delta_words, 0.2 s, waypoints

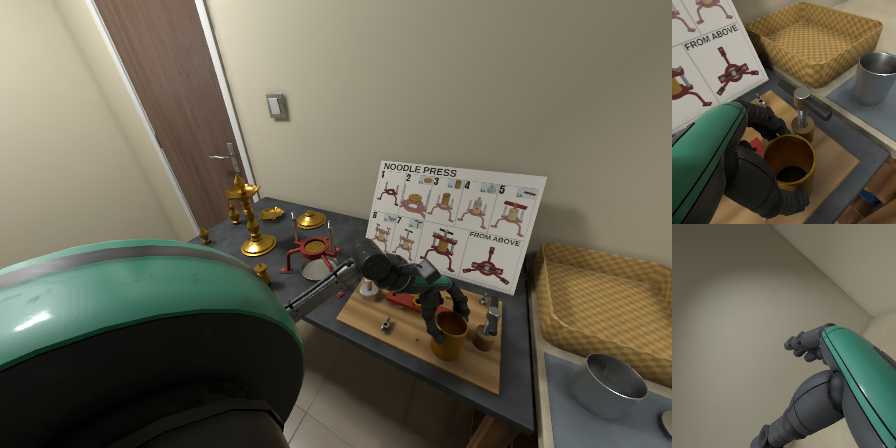R 545 143 -231, 12 -11 99, 97 -21 -14, 96, tips 15 -12 123, 21 106 124, 4 106 125, -13 107 122, -28 104 102. L 186 434 290, 31 86 -40, -81 1 -59, 57, tips 15 -10 125, 24 -82 125, 6 -81 125, -10 -40 66, -21 -39 60. Base. Head 52 29. Camera 519, -4 54 84, 100 8 0

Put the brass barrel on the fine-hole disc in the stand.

R right 0 L right 0 tipaway 1 close 18t500489499i500504500m500504499r500499498l500500498 B500500500 E497501
